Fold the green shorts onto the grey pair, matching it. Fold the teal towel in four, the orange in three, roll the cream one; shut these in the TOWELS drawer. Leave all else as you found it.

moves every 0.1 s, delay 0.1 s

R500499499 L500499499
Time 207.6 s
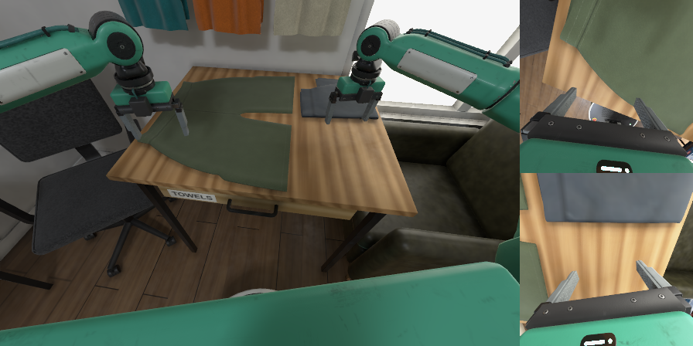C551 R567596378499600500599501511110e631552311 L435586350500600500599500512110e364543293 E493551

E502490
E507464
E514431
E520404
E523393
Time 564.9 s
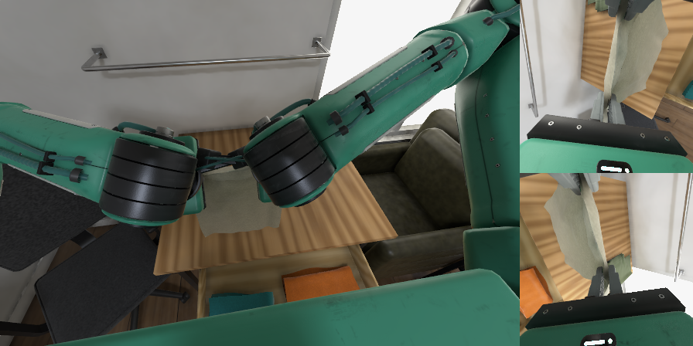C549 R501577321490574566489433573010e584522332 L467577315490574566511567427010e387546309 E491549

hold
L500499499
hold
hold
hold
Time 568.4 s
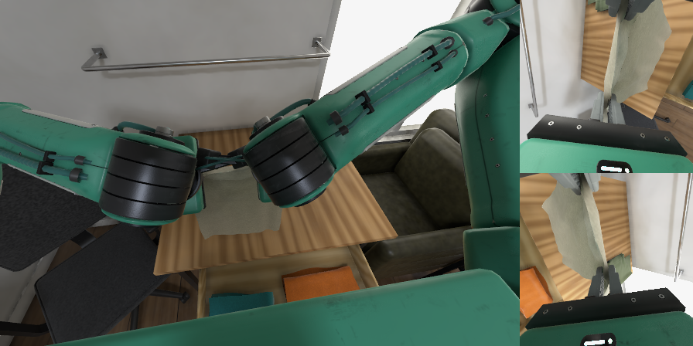C549 R501577321490574566489433573010e584522332 L467577316490574566511567427010e387545309 E491549

hold
hold
R499507503 L499507503e493498496
R498516508 L498515508501501500500e489491491
R498522512501500500500 L497521512e487487489
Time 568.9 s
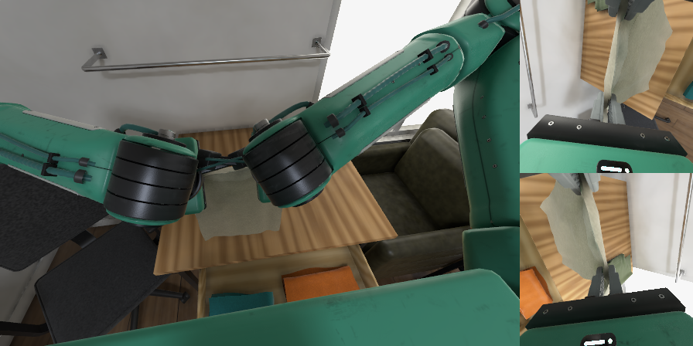C549 R501579322490574566489433573010e583523332 L467580317490574567511567427010e386545309 E491549

R498525514 L497524514501501500500e489485490
R498528515502500500500 L497527516502500500500e492493494
R498529516503500501500 L497529517502500500500e494507497
R497530518503500501500 L497531518503500500500e495517499
R497532519503500501500 L497532519503500500500e496522500
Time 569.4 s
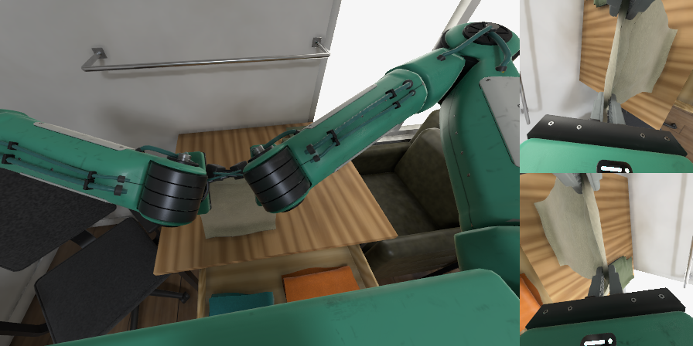C549 R499595332490572569490430571010e584535336 L465595327490571569511570430010e382543306 E491549

R497532520504500500500 L497532519503500501500
R497532521504499500500 L497532520504500501500
R496532523503499501500 L497532523504501500500
R496532526504500501500 L497532527504501500500
R496532529504500501500e500514502 L497532529504500500500e497527498
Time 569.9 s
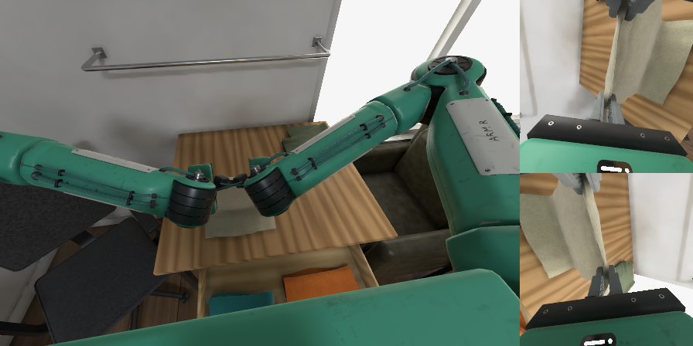C549 R498612343489568573490426567010e584545337 L464611338489567573510574433009e380553306 E491549

R495533530504500501500e500519502 L496533530504500500500
R495532531504500501500e498524501 L495533531504500500500
R495532531504500501500e497522502 L496532531504500501500
R495530531503499501500 L497531531504500501500
R495528531503500501500 L497529531
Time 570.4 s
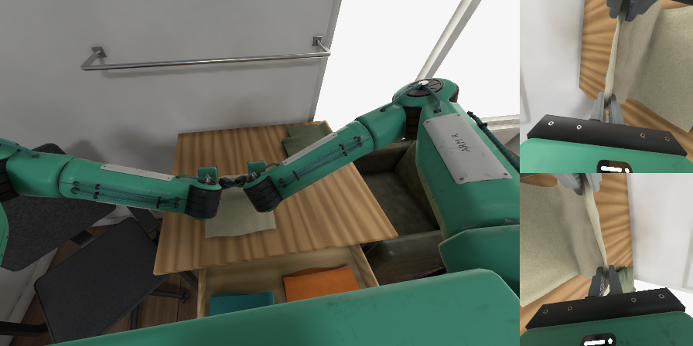C549 R496629360489562578491422561010e583556338 L461629355488562578509578439009e381564305 E491549

R495527530503500500500 L496527530503501500500
R494524530 L496524531503501500500
R494522531502500501500e492513501 L496523531502500500500e508512503
R495521531502500501500e491512501 L496522531502500500500e510511504
R495521530502499501500e490513500 L497521530502500500500e511511505
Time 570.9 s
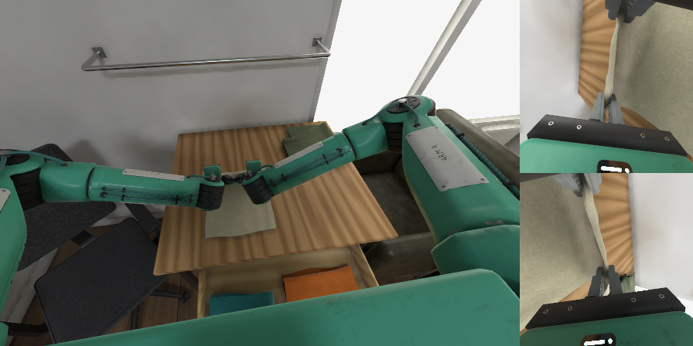C549 R493645378489559580491419558010e578566338 L458645374488558580508581442009e385573307 E491549

R495520529e489514500 L497520530502500500500e511512504
R495518527502500500500e489513500 L497517528502500500500e511512504
R495516525502500500500e488513500 L497516526502500500500e512511504
R496513522e489510500 L497513522502500500500
R497510519501500501500 L498510519
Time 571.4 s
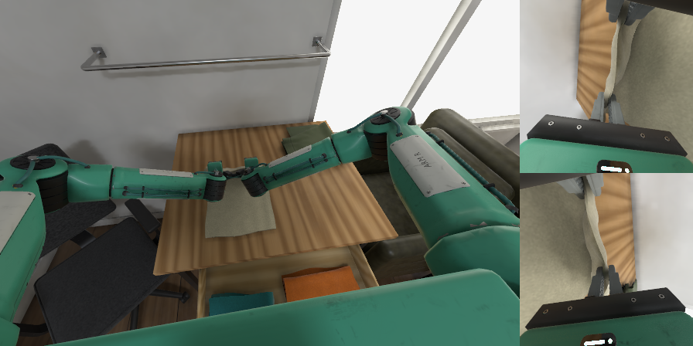C549 R491655393488556582491417556010e573572338 L456655388488556582508583445009e390578308 E491549

R497508517 L498509517501500500500
R497507516501500500500 L498508516
R498508514501500500500 L498507514501500500500
R498508511 L499507511
R499506508 L499507508
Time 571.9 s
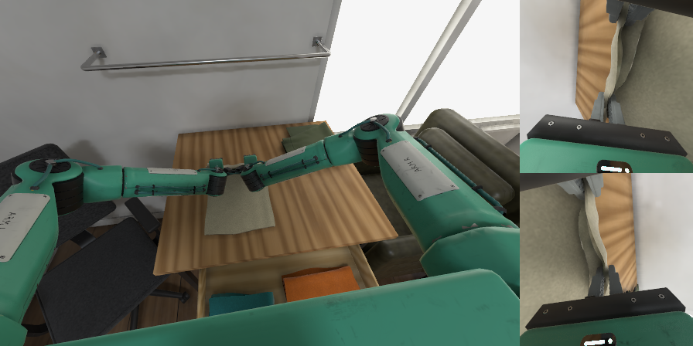C549 R489660402488555583492416554010e570576338 L455660397488555583508584446009e394582309 E491549

R500506505 L500506505
R500505502 L500505503
R500504501 L500504501501500500500
R500502501
R500500500
